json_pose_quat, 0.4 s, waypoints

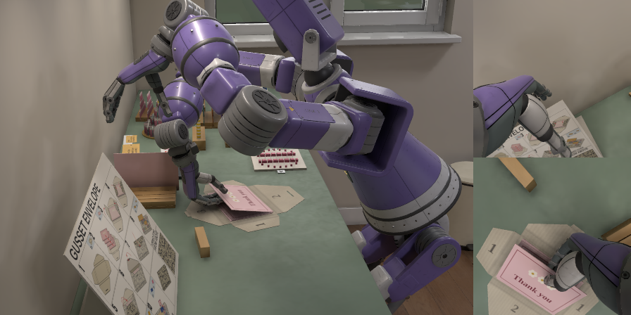R 338 -122 38, -85 -22 -47, 44 18 -88, 8, tips 15 35 124, 21 58 126, 5 58 125, -13 57 122. L 529 119 354, 0 0 -100, -100 0 0, 96, tips 15 12 123, 21 -106 124, 4 -106 125, -13 -107 122. Base. Camera 478 1321 730, -12 -92 -37, -99 13 -1
{"right": {"position": [0.338, -0.122, 0.038], "rotation": [0.328, -0.505, -0.694, 0.395], "gripper": 0.008, "thumb": [0.015, 0.035, 0.124], "index": [0.021, 0.058, 0.126], "middle": [0.005, 0.058, 0.125], "ring": [-0.013, 0.057, 0.122]}, "left": {"position": [0.529, 0.119, 0.354], "rotation": [0.000, 0.707, -0.707, 0.000], "gripper": 0.096, "thumb": [0.015, 0.012, 0.123], "index": [0.021, -0.106, 0.124], "middle": [0.004, -0.106, 0.125], "ring": [-0.013, -0.107, 0.122]}, "base": [0.000, 0.000, 0.000]}

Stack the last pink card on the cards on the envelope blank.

{"right": {"position": [0.340, -0.121, 0.040], "gripper": 0.013, "thumb": [0.015, 0.033, 0.124], "index": [0.021, 0.061, 0.126], "middle": [0.005, 0.060, 0.126], "ring": [-0.013, 0.061, 0.122]}, "left": {"position": [0.529, 0.118, 0.353]}}
